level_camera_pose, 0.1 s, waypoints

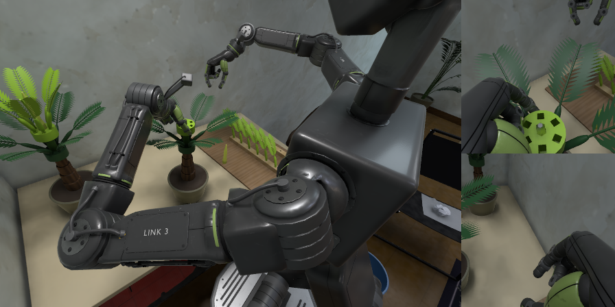R -28 388 855, -2 92 -40, -100 1 9, 16, tips 15 26 124, 16 69 125, 7 44 74, -10 40 66, -21 39 60. L -109 412 592, 45 87 21, 41 0 -91, 35, tips 15 -13 124, 15 -81 125, 7 -45 63, -10 -43 56, -22 -42 51. Base. Camera 745, 6 66 75, 100 -9 0
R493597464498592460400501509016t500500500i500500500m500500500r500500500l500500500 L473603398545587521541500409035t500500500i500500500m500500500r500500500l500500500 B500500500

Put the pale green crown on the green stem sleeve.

R493597464498592460400501510016t501501500i500499500 L473604398545587521541500409020t501485498i501515498r500501500
